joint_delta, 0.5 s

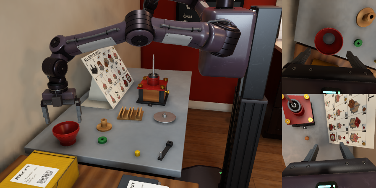R joints 144 66 -122 110 -81 24 -135, 477 -296 303, 24 20 -95, 97 -5 24, 64. L joints 104 26 -140 42 -67 40 -146, 637 388 113, 0 0 -100, -97 -26 0, 110. Torso joints 703. Base. Camera 183 1080 553, 19 -90 -40, -98 -21 -1

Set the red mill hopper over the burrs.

R500499500500500500500500 L491468491470504522497500 B500500500
